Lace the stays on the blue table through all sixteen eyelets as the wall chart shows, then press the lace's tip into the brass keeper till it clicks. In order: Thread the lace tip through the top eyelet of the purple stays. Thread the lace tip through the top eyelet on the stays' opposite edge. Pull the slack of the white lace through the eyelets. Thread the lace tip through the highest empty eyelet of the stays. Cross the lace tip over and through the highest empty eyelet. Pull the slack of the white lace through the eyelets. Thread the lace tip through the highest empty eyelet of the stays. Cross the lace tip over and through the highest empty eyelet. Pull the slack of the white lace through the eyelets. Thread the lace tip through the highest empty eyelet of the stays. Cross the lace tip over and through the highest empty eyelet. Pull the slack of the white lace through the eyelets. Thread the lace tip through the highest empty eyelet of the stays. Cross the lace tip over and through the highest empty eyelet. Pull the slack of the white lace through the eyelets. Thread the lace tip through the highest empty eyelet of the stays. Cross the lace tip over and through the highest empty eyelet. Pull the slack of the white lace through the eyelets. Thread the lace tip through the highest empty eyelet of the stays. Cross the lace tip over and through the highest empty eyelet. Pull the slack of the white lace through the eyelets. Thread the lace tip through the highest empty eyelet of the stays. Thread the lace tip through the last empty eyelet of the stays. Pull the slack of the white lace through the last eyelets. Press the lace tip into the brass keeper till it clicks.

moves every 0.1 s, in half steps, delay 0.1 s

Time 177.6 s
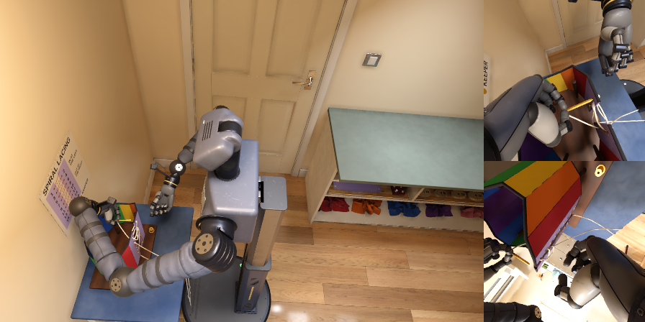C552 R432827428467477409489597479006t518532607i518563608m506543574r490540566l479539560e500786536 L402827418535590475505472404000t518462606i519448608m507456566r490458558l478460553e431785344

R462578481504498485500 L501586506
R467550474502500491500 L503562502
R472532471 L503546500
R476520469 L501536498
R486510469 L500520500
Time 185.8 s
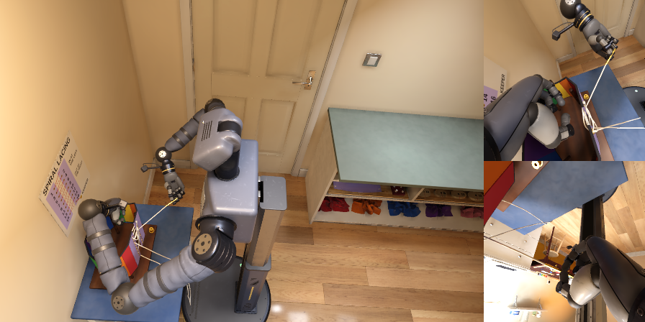C552 R453834447524490403527596497000t518537606i519552608m506543567r490541560l479540555e494779539 L411811414527595486510483402006t517468606i518438608m506457574r490460566l479461560e435787332

Lt501522517i499472517m498481538r499498529l501503517
Lt500533514i500464511m497457546r497469551l498486541
Lt500531506i502474502m499448531r498444545l493451544
Lt498521500i505490499m500462511r499440522l492438523
Lt497510498i504496499m501479500l494455500
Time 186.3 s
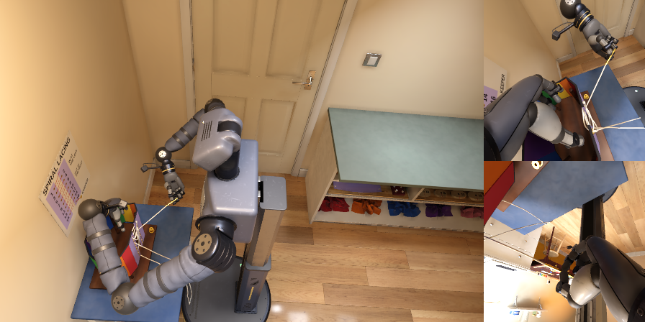C552 R453834447524490403527596497000t518537606i519552608m506544567r490541560l479540555e494779539 L411811414527595486510483402087t518506625i518398625m504410625r488419623l474430610e435787332

Lm500488500r500484498l500482494
Ll501492496
R505498504 L503498500t500497501i500503501m500505500r500501499l500504502
R532484530508496506500 L508498503502496501500t500489501i500512501m500512500r500511500l500511504
R566468561516494512500 L514496505506490502500t500489501i500512501m500511500r500511500l500510504
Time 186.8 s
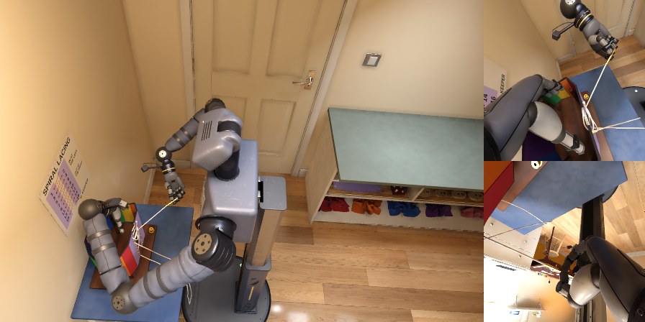C552 R454833448524491403526596498000t518537606i519552608m506544567r490541560l479540555e494779539 L411811414527595487510483402096t515510624i521397625m504399625r488396622l472403606e435787332

R587460580521494516500 L518494506508486503500t500488500i500510499m500512500r500511500l500510502
R593458582522492517500 L519494508506486502500t500489500i500510500m500512500r500511500l500513500
R590458580521492516500 L519494508507486501500t500488500i500512500m500512500r500511500l500512500
R587460580521492516500 L517496508507486501500t500488500i500512500m500512500r500512500l500510500
R586460582522492514500e526330480 L514496505506486502500t500489500i500511500m500512500r500512500l500505500
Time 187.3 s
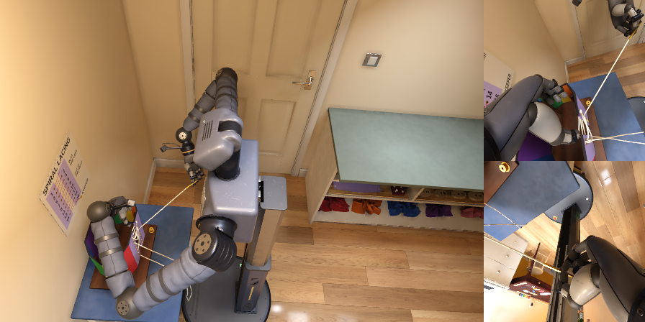C552 R477824468530513406512598517000t518537606i519552608m506544567r490541560l479540555e504743549 L416810417526596496522490403057t515490624i521418626m504418625r488416622l472424609e438790329

R586458582520492513500 L515496507506486502500t500490500i500512500m500512500r500512500l500504500
R587456580513494510500 L518496506506488502500t500490500i500505500m500505500r500511500l500503500
R590458580506498502500 L519494508509488502500t500492500i500506500m500505500r500506500
R586456579493502489500 L519496508509486502500t500498499i500503499r500503500
R583454579480508480500t499503499i501497498 L518496509506486502500t500499500i500503500m500502500
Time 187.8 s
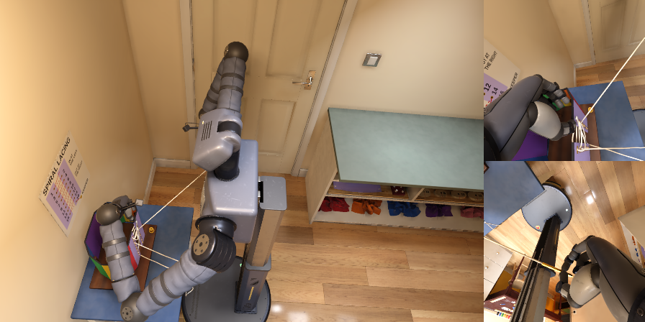C552 R500813490532527409504595530000t518537606i519552608m506543567r490541560l479540555e513705539 L420809419525597505534497406029t515475624i521431626m504431626r488431622l472430609e442793326

R581454578472512474500i501496498l500500499 L515496509504486501500t500498500
R581454578468512470500t499504498m500501499r500500499 L515496509506486502500t500493499i500503499m500501499
R582452577466512466500m500501498r499501498l500500498 L517496508506486502500t500499500i500501500
R584452575466514466500 L517496508506488502500i500499500m500499500
R585452573466514466500r500501498 L517496508507488501500m500499501
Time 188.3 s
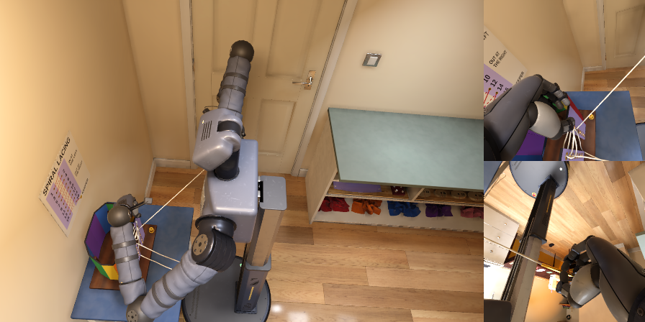C552 R522799510524495403531595502000t518537607i520552608m506544566r490542559l479541553e518701537 L424808421521597514546502411024t515472624i521434625m504434625r488432622l472430609e446796324

R585454573467514467500m500500499l500501499 L519496508507486501500
R583454572469512468500 L519496508508486503500
R580452570471510472500 L518496509508488503500
R574452565484504485500 L517496508506488502500
R566454561498498496500 L517496508507486501500
